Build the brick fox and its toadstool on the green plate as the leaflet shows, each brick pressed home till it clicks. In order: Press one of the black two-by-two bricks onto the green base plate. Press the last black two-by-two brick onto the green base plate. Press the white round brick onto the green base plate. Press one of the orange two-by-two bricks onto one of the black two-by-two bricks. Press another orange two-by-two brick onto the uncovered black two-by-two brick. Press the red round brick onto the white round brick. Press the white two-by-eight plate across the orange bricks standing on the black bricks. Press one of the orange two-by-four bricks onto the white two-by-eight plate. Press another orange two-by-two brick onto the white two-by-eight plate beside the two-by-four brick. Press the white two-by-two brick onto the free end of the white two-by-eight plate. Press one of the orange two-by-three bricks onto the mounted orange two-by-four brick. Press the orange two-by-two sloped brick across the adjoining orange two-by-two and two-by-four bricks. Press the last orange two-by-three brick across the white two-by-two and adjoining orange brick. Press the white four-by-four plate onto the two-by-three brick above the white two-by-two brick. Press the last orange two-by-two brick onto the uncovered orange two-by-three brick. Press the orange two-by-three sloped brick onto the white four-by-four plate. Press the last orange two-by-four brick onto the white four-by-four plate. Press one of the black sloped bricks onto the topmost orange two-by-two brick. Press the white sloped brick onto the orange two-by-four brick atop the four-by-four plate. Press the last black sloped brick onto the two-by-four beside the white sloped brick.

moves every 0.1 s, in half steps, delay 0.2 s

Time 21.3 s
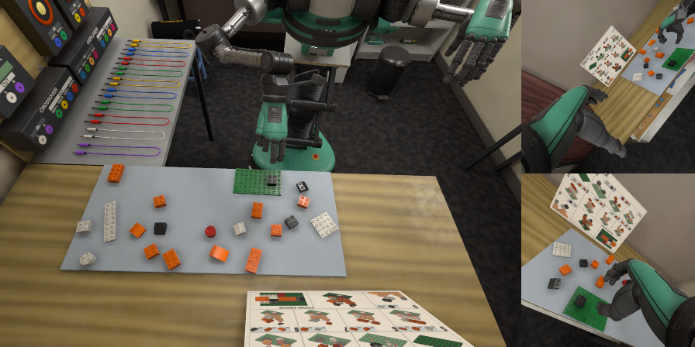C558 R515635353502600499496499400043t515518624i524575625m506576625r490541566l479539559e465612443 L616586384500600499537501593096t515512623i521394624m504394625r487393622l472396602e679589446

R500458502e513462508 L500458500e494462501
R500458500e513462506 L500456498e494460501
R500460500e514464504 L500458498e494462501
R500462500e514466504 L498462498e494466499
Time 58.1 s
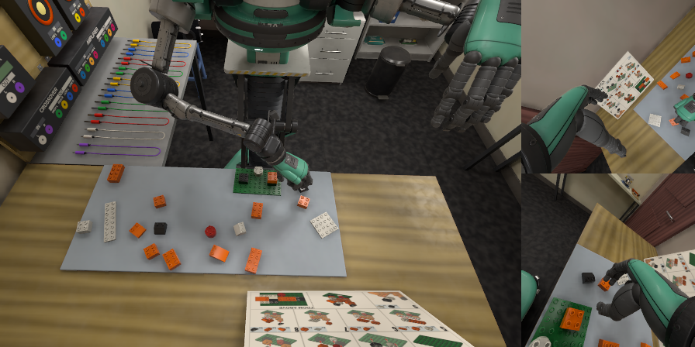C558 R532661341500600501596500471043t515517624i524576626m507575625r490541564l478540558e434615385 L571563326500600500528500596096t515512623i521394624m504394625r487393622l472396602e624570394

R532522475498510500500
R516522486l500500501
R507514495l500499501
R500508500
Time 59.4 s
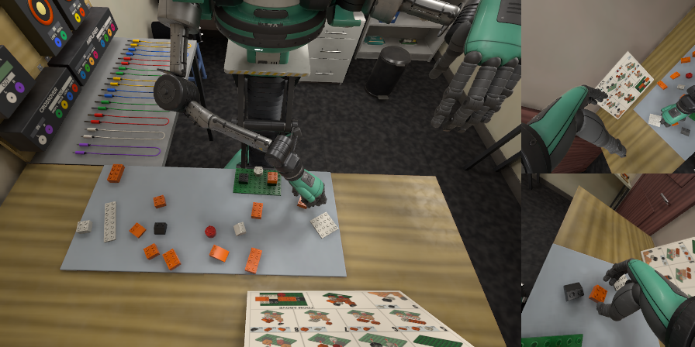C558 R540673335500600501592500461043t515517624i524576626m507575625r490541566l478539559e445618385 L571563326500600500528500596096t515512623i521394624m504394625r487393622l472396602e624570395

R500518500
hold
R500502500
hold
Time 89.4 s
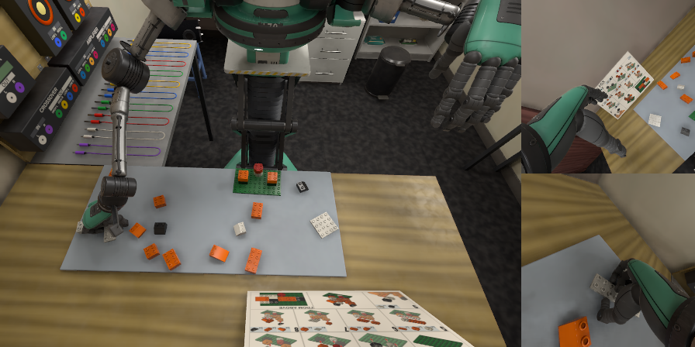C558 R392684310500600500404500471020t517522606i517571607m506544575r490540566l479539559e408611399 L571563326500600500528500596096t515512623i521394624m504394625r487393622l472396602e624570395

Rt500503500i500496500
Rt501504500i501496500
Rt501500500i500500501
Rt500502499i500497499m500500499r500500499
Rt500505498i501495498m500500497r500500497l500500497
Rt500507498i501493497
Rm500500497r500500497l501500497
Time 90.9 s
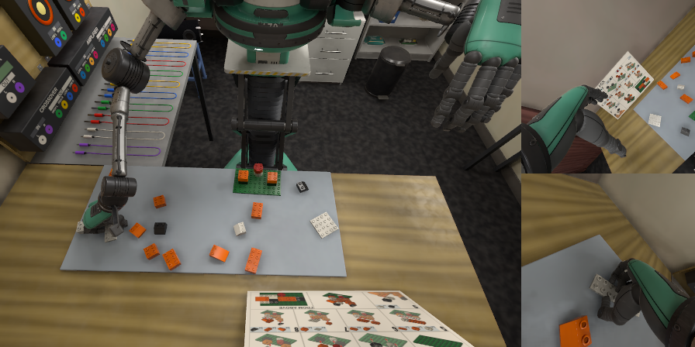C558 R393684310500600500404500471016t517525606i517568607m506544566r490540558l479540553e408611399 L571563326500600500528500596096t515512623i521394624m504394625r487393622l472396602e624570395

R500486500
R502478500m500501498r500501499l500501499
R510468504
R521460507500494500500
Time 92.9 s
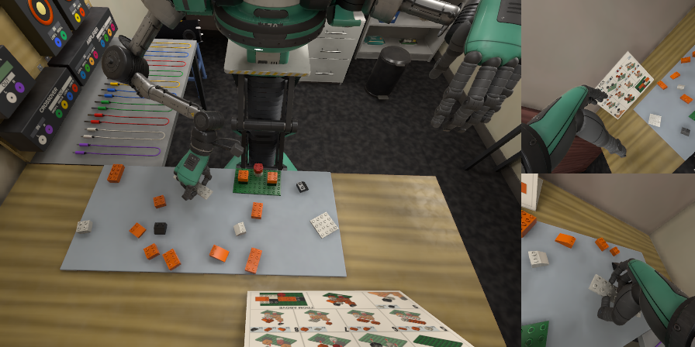C558 R467663338500600500450500413016t517525607i517567607m506545563r490542556l478542551e406615407 L571563326500600500528500596096t515512623i521394624m504394625r487393622l472396602e624570395

R605492539500472500500e546522477
R603496539500470500500e544518477
R601500537500466498500e544516479
R596504536500464498500e541516482
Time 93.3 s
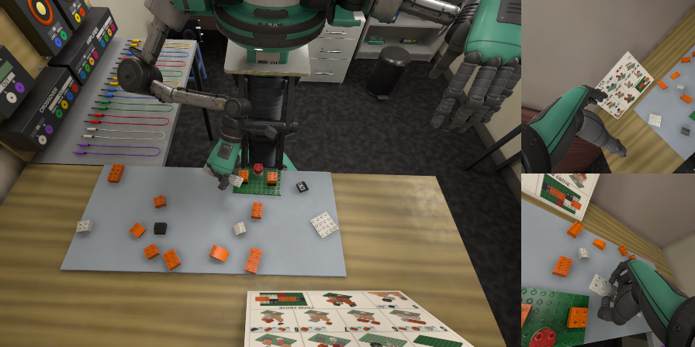C558 R487661346499600500467500406016t517525607i517567607m506545563r490542556l478542551e416620402 L571563326500600500528500596096t515512623i521394624m504394625r487393622l472396602e624570395

R580510529500466500500e532512487
R561516524500470500500
R544524517500480500500
R530528513500490498500
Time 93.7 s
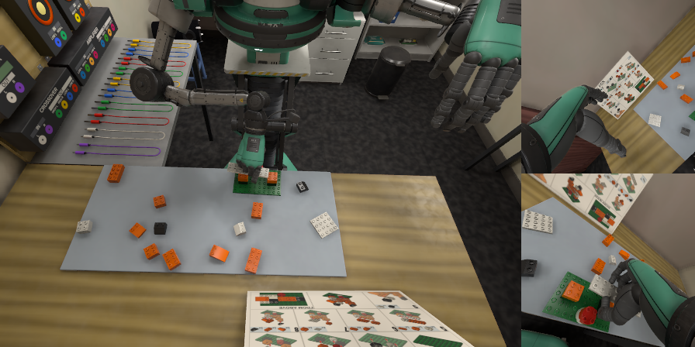C558 R505664353500600500493500400016t517525607i517567607m506545563r490542556l478542551e424623399 L571563326500600500528500596096t515512623i521394624m504394625r487393622l472396602e624570394

R515522506
R506512501
R500506500
hold
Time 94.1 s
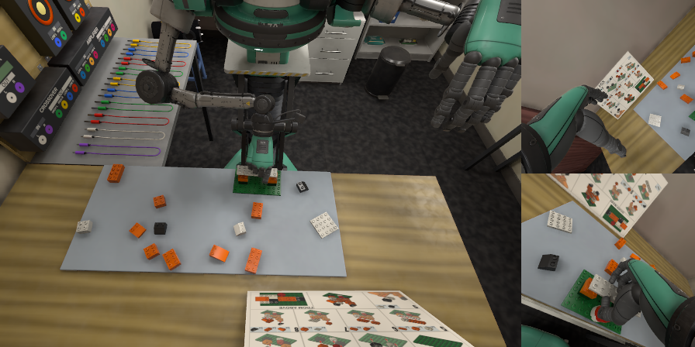C558 R508668354500600500495500400016t517525607i517567607m506545563r490542556l478542551e426624400 L571563326500600500528500596096t515512623i521394624m504394625r487393622l472396602e624570395

hold
R500498500
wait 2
R504506501505500497500
R506514503508500491500
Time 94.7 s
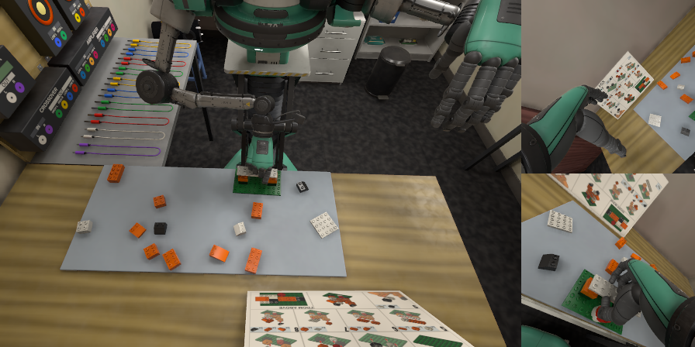C558 R508668354501600500495500400016t517525607i517567607m506545563r490542556l478542551e426624400 L571563326500600500528500596096t515512623i521394624m504394625r487393622l472396602e624570395

R504514503
R500508500
R500504498
R498504498
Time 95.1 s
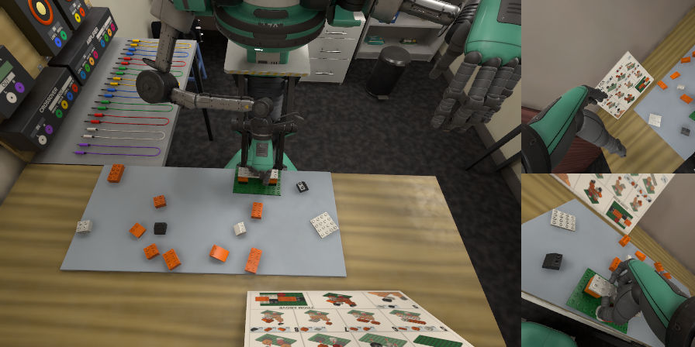C558 R509671354504600503495504400016t517525607i517567607m506545563r490542556l478542551e425625401 L571563326500600500528500596096t515512623i521394624m504394625r487393622l472396602e624570395

R498504500
R498506500
hold
hold
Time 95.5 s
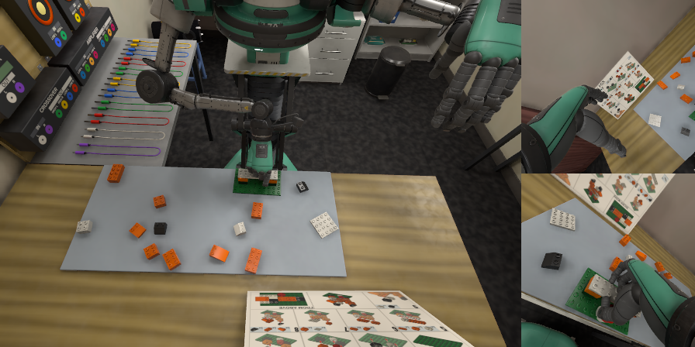C558 R509672354505600503495503400016t517525607i517567607m506545563r490542556l478542551e425625401 L571563326500600500528500596096t515512623i521394624m504394625r487393622l472396602e624570395

hold
Rt500506498i501494499r500501500
Rt500502499i500498499
R498500500t500499500i500501500r500499500
Rt500498500r500499500
Rt500497500i500502500
Rt500497500i500503500
R500500500t499495500i499506500m500500502r500500501l500499501
Rm500499506r500498503
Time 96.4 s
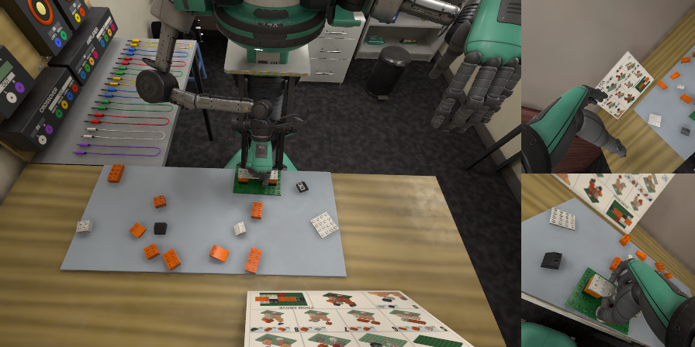C558 R509672354504600503495504400019t517523607i517569607m506545563r490542556l478542551e425625402 L571563326500600500528500596096t515512623i521394624m504394625r487393622l472396602e624570395

Rm500498507r500499506l501498505
Rm500499507r500499504l501499504
Ri500501500m500500506r500500503l501498504
R500498500r500500502l500500504
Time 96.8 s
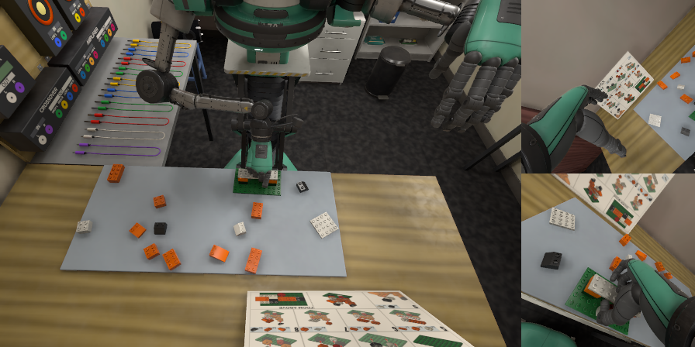C558 R509672354504600503495504400026t516518607i516575607m506543569r490540560l478540554e425625402 L571563326500600500528500596096t515512623i521394624m504394625r487393622l472396602e624570395

R500496500r500500502l500500504
R500494500r500500502
R500492500r500500502
R500490500r500500502
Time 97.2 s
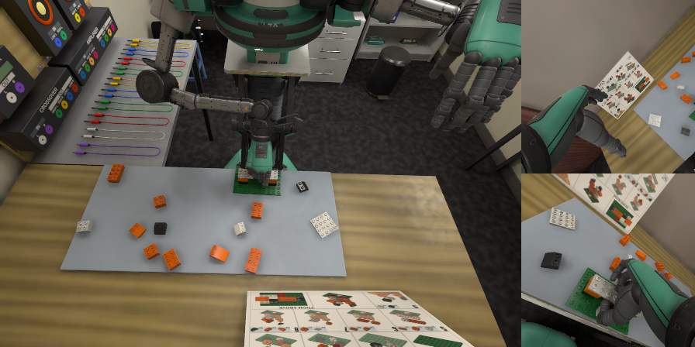C558 R509671354504600503495504400026t516518607i516575607m506544574r490540563l478539559e425625401 L571563326500600500528500596096t515512623i521394624m504394625r487393622l472396602e624570395

R500488502r500500502
R495486507
R490484515498500502500
R476490533497498506500e476492508
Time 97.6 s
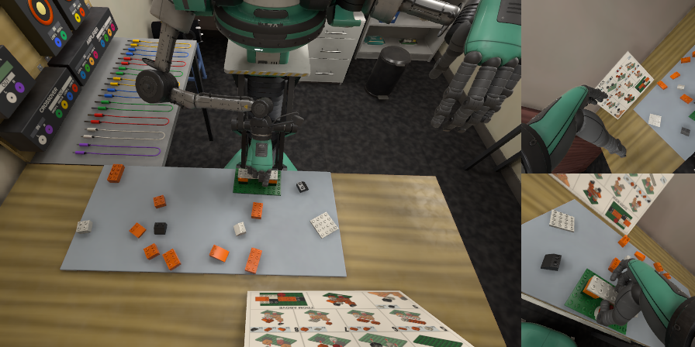C558 R509669354504600503495503400026t516518607i516575607m506544574r490540566l478539559e425624401 L571563326500600500528500596096t515512623i521394624m504394625r487393622l472396602e624570395

R464498545495498507500
R475506532495500505500
R490514515
R498524502
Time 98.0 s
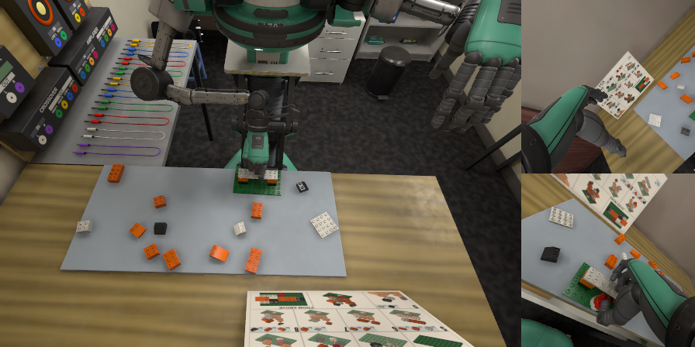C558 R503668361501600500496500400026t516518607i516575607m506544574r490540566l478539559e419623404 L571563326500600500528500596096t515512623i521394624m504394625r487393622l472396602e624570395

R498534500
R498536502
R495542507i499502503
R495538507506498503500i499502505
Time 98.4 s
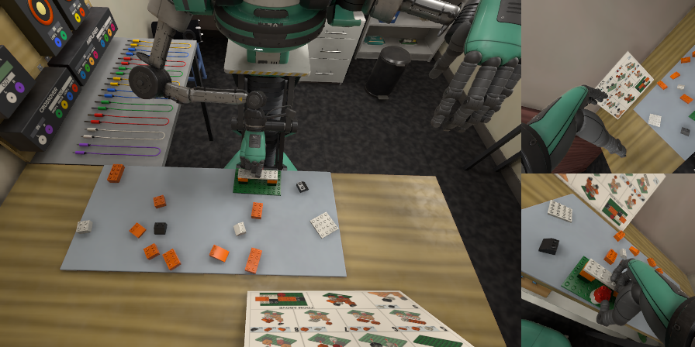C558 R502672361501600498495498400025t516518607i517574604m506544574r490540566l478539559e419624406 L571563327500600500528500596096t515512623i521394624m504394625r487393622l472396602e624570395

R495536507
Ri499502507
Ri499502508
R495536507i498503509
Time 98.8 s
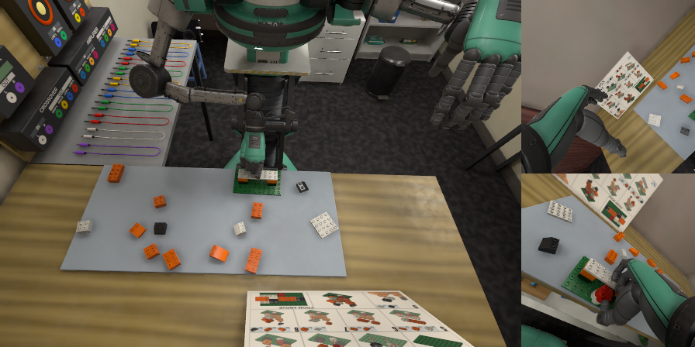C558 R502672361501600495496495400026t516518607i517574603m506544574r490540566l478539559e419624406 L571563327500600500528500596096t515512623i521394624m504394625r487393622l472396602e624570395

R495540507512500502500i498504509
R493544507i498504509
R493546507i498505509
hold
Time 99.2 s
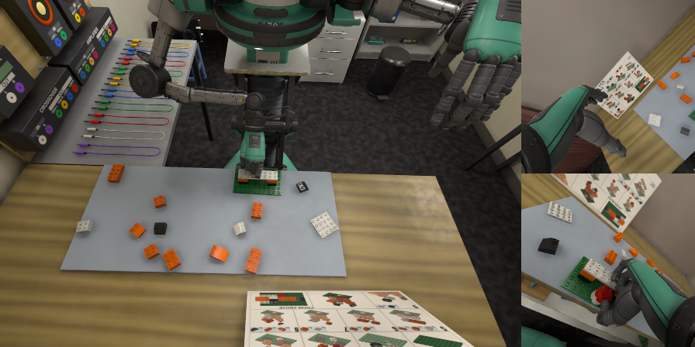C558 R503672361502600494496494400025t516518607i517574604m506544574r490540566l478539559e419624407 L571563327500600500528500596096t515512623i521394624m504394625r487393622l472396602e624570395

Ri498505509
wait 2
R497520506
R499494504e506496485
R498476502e503492482
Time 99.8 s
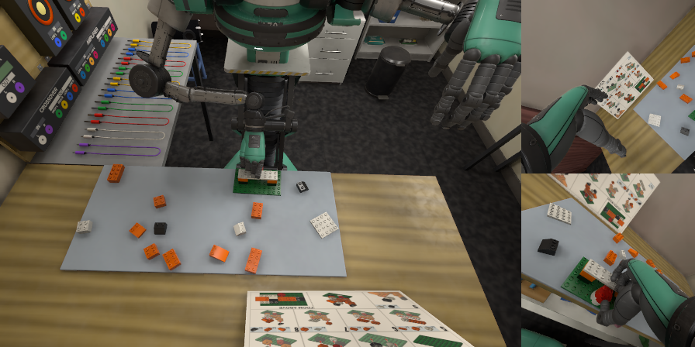C558 R503672361502600494496494400025t516518607i517574605m506544574r490540566l478539559e419624406 L571563327500600500528500596096t515512623i521394624m504394625r487393622l472396602e624570395

R494462499508496501500e494486487
R486442498504484501500i500501499e476476488
R478434500502472500500i501498495e457462491
R464436500502466500500e437450500
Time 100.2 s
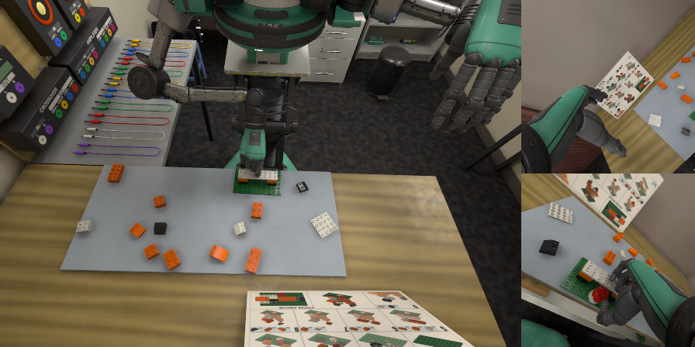C558 R502665361500600499498499400028t516518607i515578613m506544574r490540566l478539559e417621404 L571563326500600500528500596096t515512623i521394624m504394625r487393622l472396602e624570394

R452442498502462500500i501498496e423436512
R436454498502460500500e410424528
R423466500500460500500e404410545
R409478501500460500500
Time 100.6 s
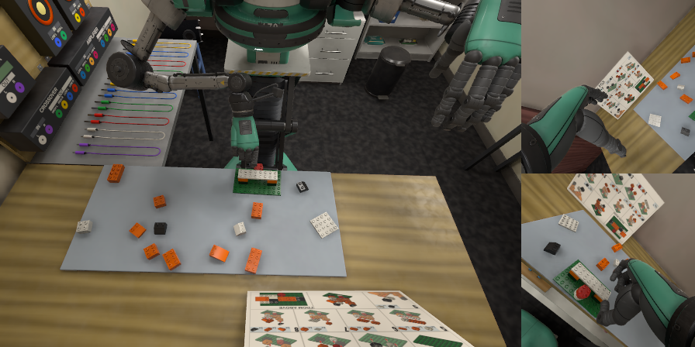C558 R494653361500600500524500403026t516518607i516575608m506544574r490540566l478539559e401609406 L571563326500600500528500596096t515512623i521394624m504394625r487393622l472396602e624570395

R397488500500460500500
R389498500502462500500
R387506500502466500500
R385512500502466500500
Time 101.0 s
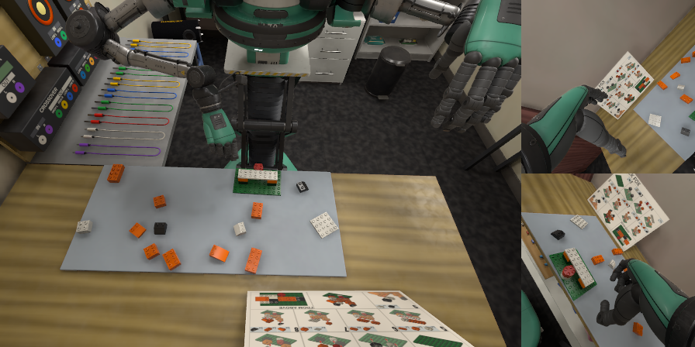C558 R474649361500600500550500414026t516518607i516575607m506544574r490540566l478539559e384586421 L571563326500600500528500596096t515512623i521394624m504394625r487393622l472396602e624570394

R385516500502468500500
R387516500500468500500
R391516501500470500500
R393516499500470500500
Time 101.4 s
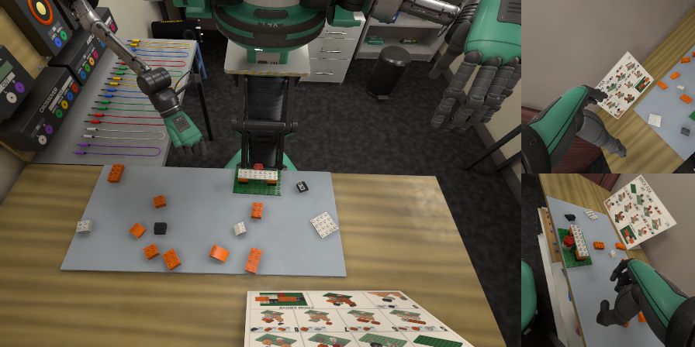C558 R450651361500600501569501428026t516518607i516575607m506544574r490540566l478539559e380568435 L571563326500600500528500596096t515512623i521394624m504394625r487393622l472396602e624570394

R393516499502468500500
R392516501502466498500
R391514501500466498500
R391516501500464500500
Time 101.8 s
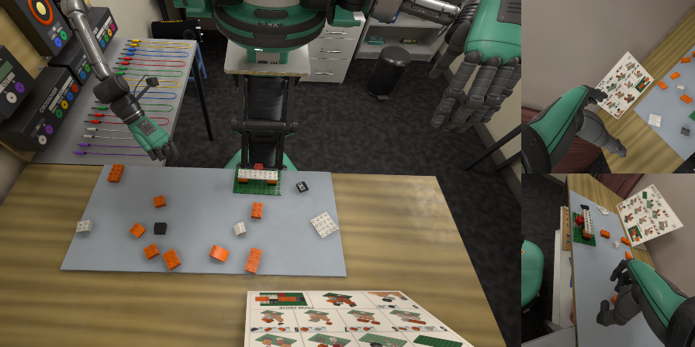C558 R427654361499600500583501444026t516518607i516575607m506544574r490540566l478539559e380564439 L571563326500600500528500596096t515512623i521394624m504394625r487393622l472396602e624570394

R392518501500462500500
R399518500500460500500
R409518499500460500500
R423518498502464502500
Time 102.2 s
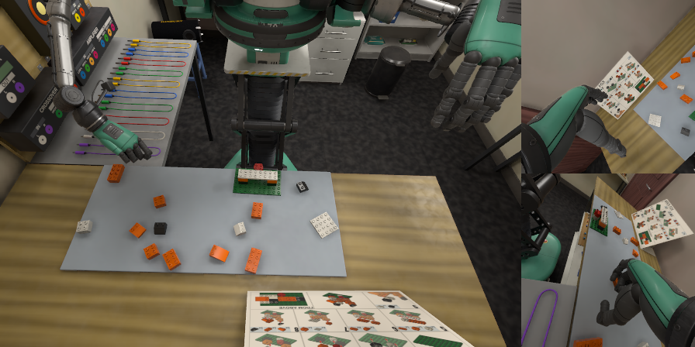C558 R401658361501600500596499471026t516518607i516575607m506544574r490540566l478539559e380568435 L571563326500600500528500596096t515512623i521394624m504394625r487393622l472396602e624570394

R435520500502466502500
R447520502502476502500
R457520501500486502500
R472518499500494500500
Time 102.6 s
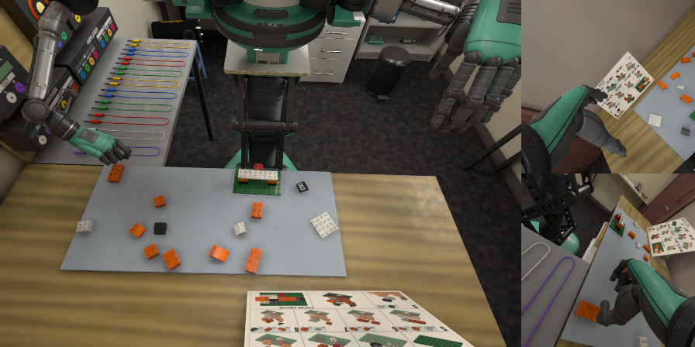C558 R388662361501600500600499493026t516518607i516575607m506544574r490540566l478539559e381576428 L571563326500600500528500596096t515512623i521394624m504394625r487393622l472396602e624570394

R486514500
R496508499
hold
hold
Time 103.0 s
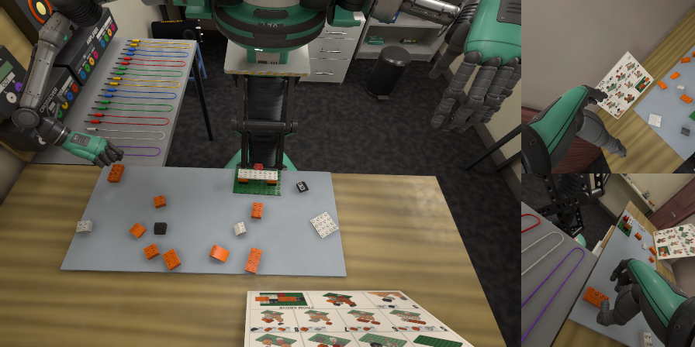C558 R383665360501600500600499497026t516518607i516575607m506544574r490540566l478539559e381579426 L571563326500600500528500596096t515512623i521394624m504394625r487393622l472396602e624570394

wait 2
Ri500501502m500500501
Rt501497506i500506508m500500508
Rt501488515i501517516m499509530
Rt501478516i503525514m499536546
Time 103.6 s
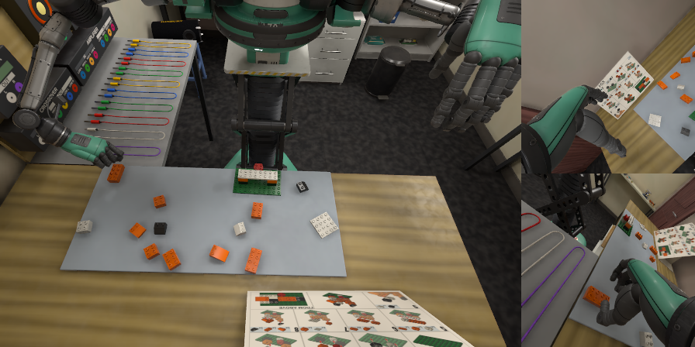C558 R383665360501600500600499497026t516518607i516576609m506544574r490540566l478539559e381579426 L571563326500600500528500596096t515512623i521394624m504394625r487393622l472396602e624570394

Rt498475510i504523507m500560540
Rt500482503i504511502m501546522
Rt499491500i505501501m501528504
Rt499496499i504501500m501512500
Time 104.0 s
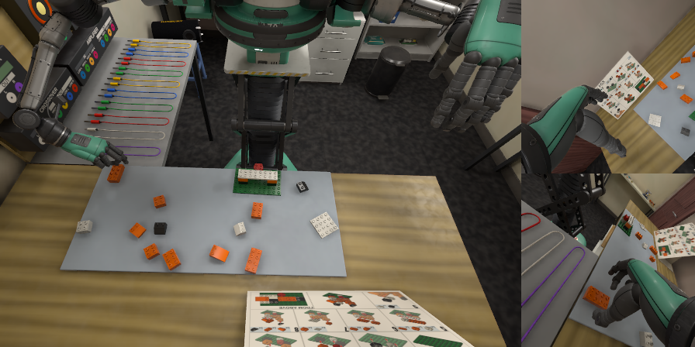C558 R383665360501600500600499496093t516492624i520605624m505594625r490540566l478539559e381579426 L571563326500600500528500596096t515512623i521394624m504394625r487393622l472396602e624570394

hold
hold
R500502500t500506501i500495501m500498500
R500504498t500512501i500489501m500491499
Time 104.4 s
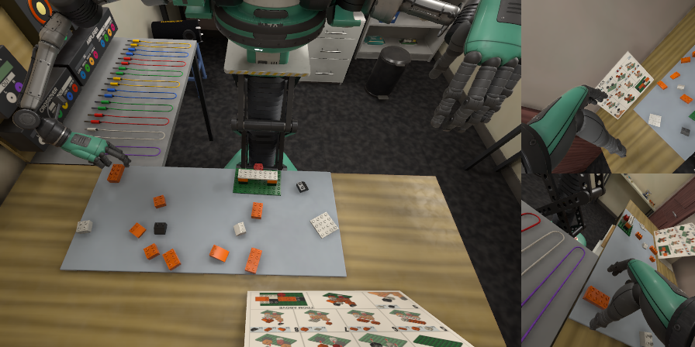C558 R383665360501600500600499496096t515488623i524606624m506606626r490540566l478539559e381579426 L571563326500600500528500596096t515512623i521394624m504394625r487393622l472396602e624570394

R501506496t500516501i500485501m500489500
R499508494500500502500t499513500i500488500m500488500
R499508494t500513500i500489500m500487500
R499506496t500514500i500488500m500488500
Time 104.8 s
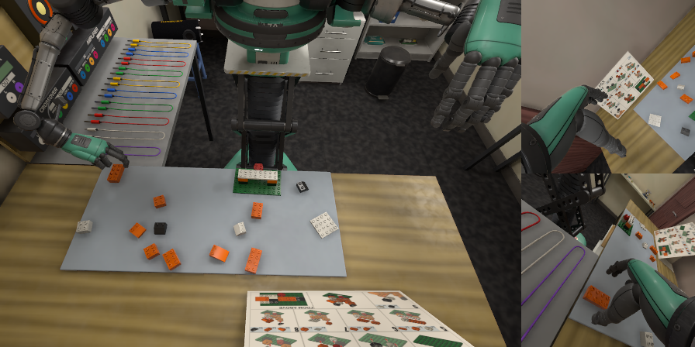C558 R383666360500600500600500497078t515502624i524592625m506597625r490540566l478539559e382580425 L571563326500600500528500596096t515512623i521394624m504394625r487393622l472396602e624570394

R499506496t500507500i500488500m500488500
R501510494t500505500i500495500m500489500
R501518496t500503500i500496500m500495500
R500526498m500496500
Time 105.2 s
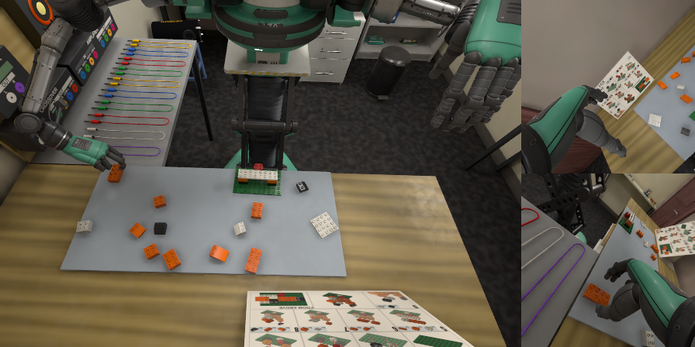C558 R382668359500600500600500496051t515514624i524578625m506582625r490540566l478539559e382581424 L571563326500600500528500596096t515512623i521394624m504394625r487393622l472396602e624570394

R500528500t500501500m500499500e506510489
R500528502t500505499i500496499m500496499r500500499l500500499e505508485
R500524500t500501500i500499500m500499500r500501500l501500500
R500520500i500501500r500500501
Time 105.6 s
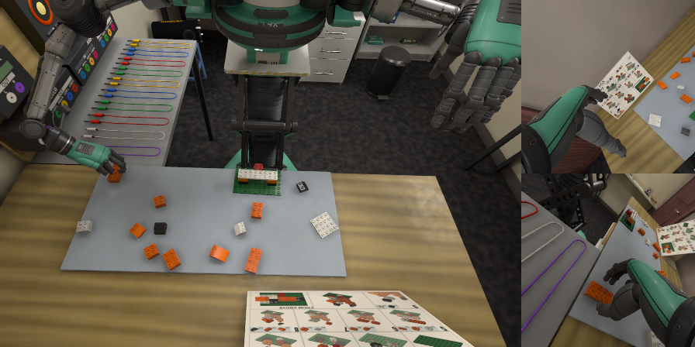C558 R383673358500600500600500497044t515517624i524576625m506576625r490540566l478539559e383584421 L571563326500600500528500596096t515512623i521394624m504394625r487393622l472396602e624570395

R500514500r500500501
R500508500i500501500
hold
R500500500
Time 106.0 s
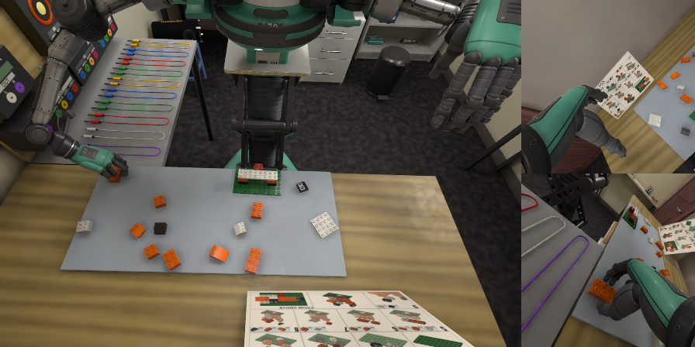C558 R382677358500600500600500496043t515518624i524576625m506575625r490540566l479539559e384586420 L571563326500600500528500596096t515512623i521394624m504394625r487393622l472396602e624570395

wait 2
R500500500t500503500i500497500m500497500
R500502500t500505500i500495500m500495500
Ri500495500m500495500
Rt500504500i500495500m500495500
Rt500504500i500495500m500495500
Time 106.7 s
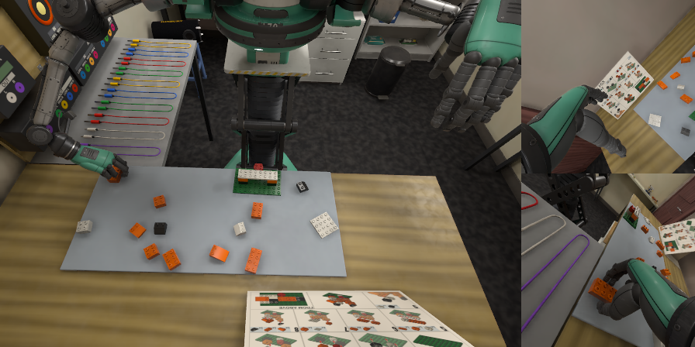C558 R382678358500600500600500496036t515521624i524572625m506572625r490540566l479539559e384586420 L571563326500600500528500596096t515512623i521394624m504394625r487393622l472396602e624570395

Ri500495500m500495500
Rt500499500i500495500m500495500
R502496500t500504499i500498499m500498499r500500499
R510480502500498500500t501514497i499495499m500495498r500500497l500500498
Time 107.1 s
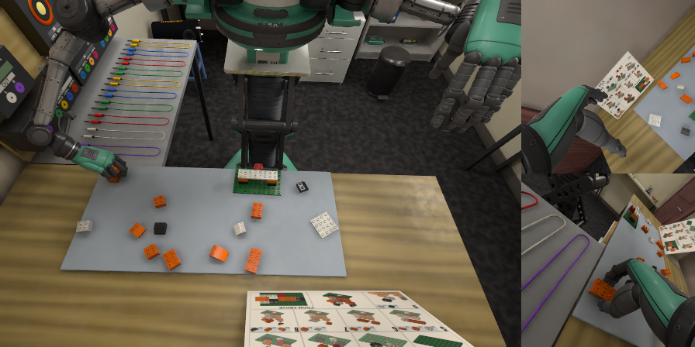C558 R383678358500600500600500496029t515523625i524568626m506567626r490540566l479539559e384586420 L571563326500600500528500596096t515512623i521394624m504394625r487393622l472396602e624570395

R520464499500494500500t502524493i499493497m500493496
R535462499500482500500t502524493i498491497m500491496r500500497l500500497
R549466498500472500500i498488497m499489496r500500497
R561472498500466500500m499488496r500500497l501500498
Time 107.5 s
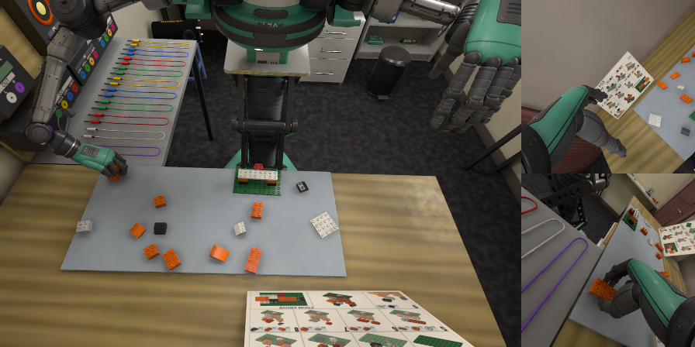C558 R385673358499600500600501500027t515526624i524567625m507567625r490540564l479539558e383583422 L571563326500600500528500596096t515512623i521394624m504394625r487393622l472396602e624570395

R573474498502462500500i499488497r500500497l501501498
R588476496502460500500r500500497l500501498
R600476496500460500500
R608478495500462500500r500501497l500500498
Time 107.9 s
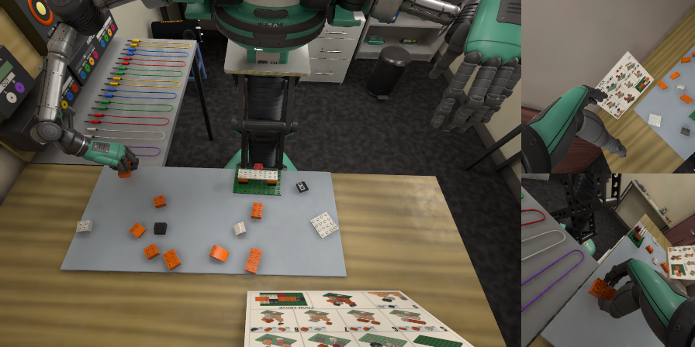C558 R399668358499600500597501525026t515526624i523567625m506567625r490540560l479540555e383582420 L571563326500600500528500596096t515512623i521394624m504394625r487393622l472396602e624570395

R612482496500464500500
R614484496500468498500l500501498
R614486496502470498500e521518457
R614486496502470500500r499501499l500501499
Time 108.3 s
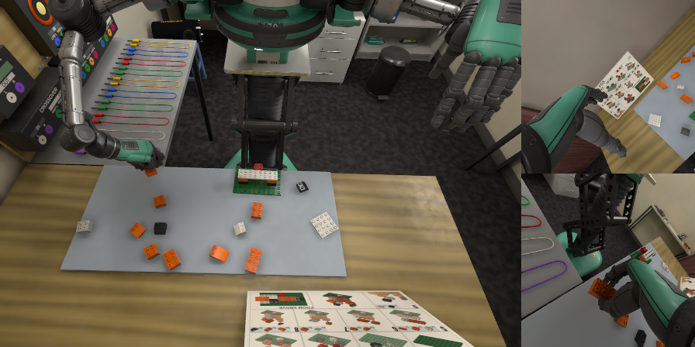C558 R422663357499600499586501551026t515525624i524567625m506566625r490541558l479540553e386585415 L571563326500600500528500596096t515512623i521394624m504394625r487393622l472396602e624570395

R614486496500470500500
R616488496500470498500
R616486496500470498500r500502499l500500499
R616486496500470500500e553522434
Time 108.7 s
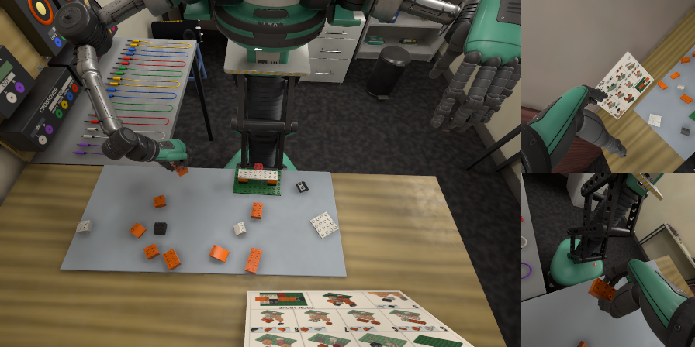C558 R449660356499600500571500571026t515525624i524567625m506566625r490542557l478542552e393591403 L571563326500600500528500596096t515512623i521394624m504394625r487393622l472396602e624570395

R614486496500470500500
R614486496500468500500
R614488498500468498500
R612492498500466500500
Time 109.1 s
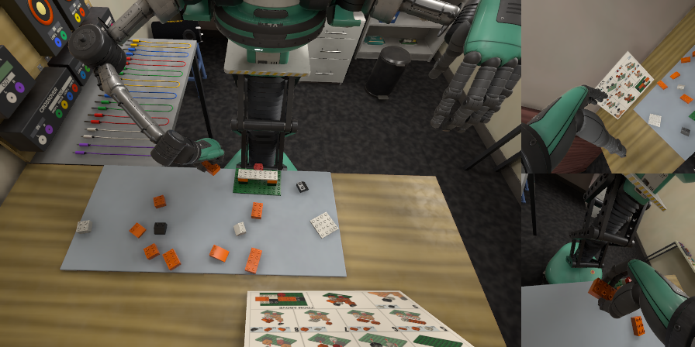C558 R470658356499600500556500583026t515525624i524567625m506566625r490543556l478541551e406596389 L571563326500600500528500596096t515512623i521394624m504394625r487393622l472396602e624570394

R608496499500462500500
R598500498500460500500e599502449
R587502498500462498500
R571508499498464500500
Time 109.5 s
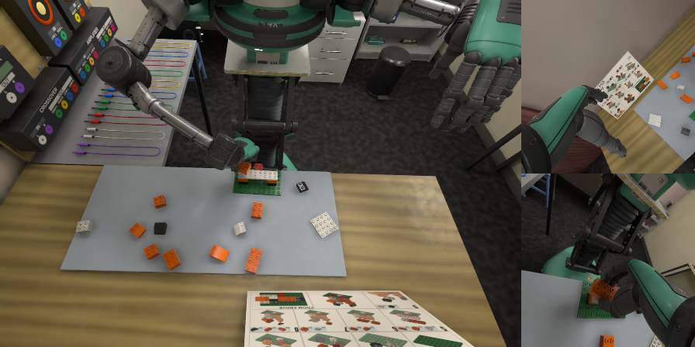C558 R493657355499600500532500595026t515525624i524567625m506566625r490543556l478541551e426598377 L571563326500600500528500596096t515512623i521394624m504394625r487393622l472396602e624570394

R557514501498468500500
R543520499500478500500
R533524499500488500500
R518522501500494500500
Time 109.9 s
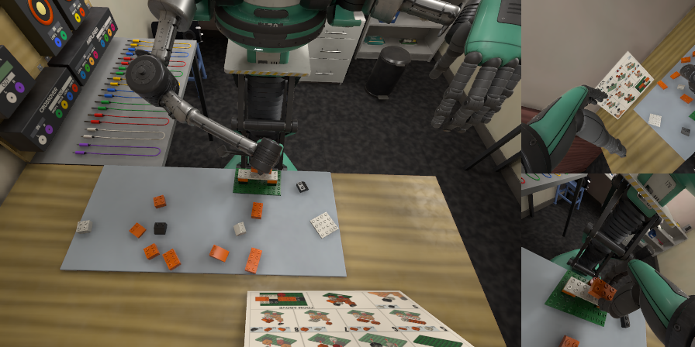C558 R507659355500600500508500600026t515525624i524567625m506566625r490543556l478541551e442599373 L571563326500600500528500596096t515512623i521394624m504394625r487393622l472396602e624570395

R506514499
R500508500
hold
hold
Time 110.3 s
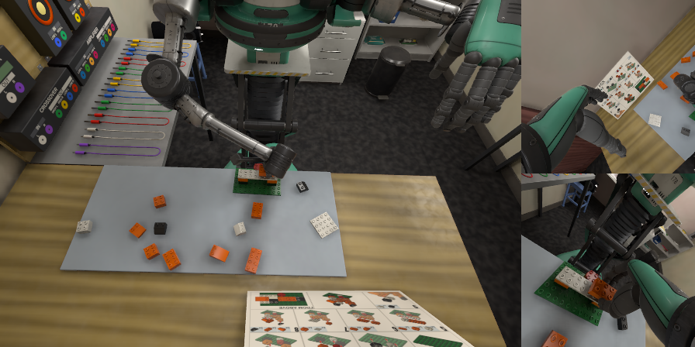C558 R511663354499600500504500600026t515525624i524567625m506566625r490543556l478541551e446600373 L571563326500600500528500596096t515512623i521394624m504394625r487393622l472396602e624570395

R500498500
hold
hold
R496500497
R493500495500500502500
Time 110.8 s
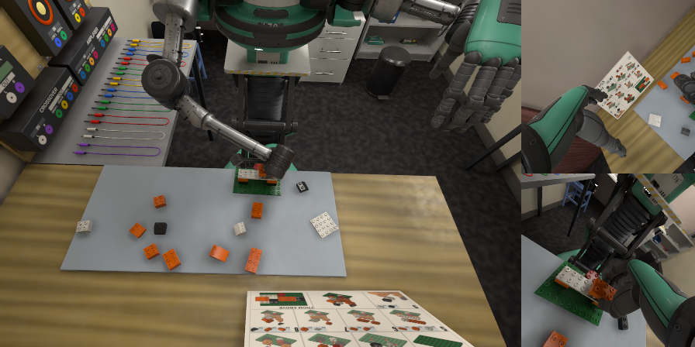C558 R511663355500600500504500600026t515525624i524567625m506566625r490543556l478541551e446600373 L571563326500600500528500596096t515512623i521394624m504394625r487393622l472396602e624570395

R495502495
hold
R500504500
R502506502
